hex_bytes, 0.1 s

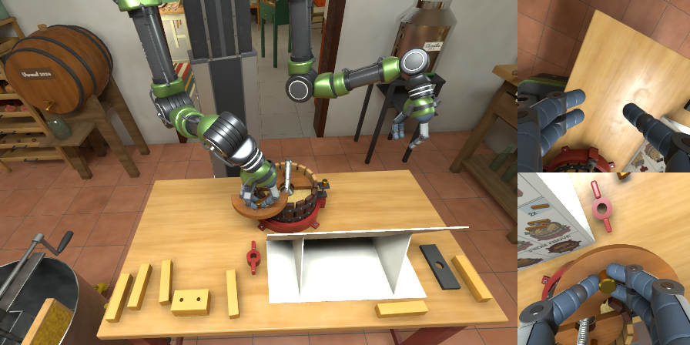R -16 545 459, -1 100 4, -97 -2 23, 6, tips 0 -11 145, 12 11 147, -12 12 147. L 466 517 692, 0 100 0, 36 0 -93, 40, tips 0 29 146, 12 -27 147, -12 -28 147. Base. Camera 730, -2 68 73, 100 3 0

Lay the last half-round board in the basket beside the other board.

6FE74582E7F77EB7FFFFF8008008008008008008008008008047FE801800800800AEB800800800800800800800800800800800800
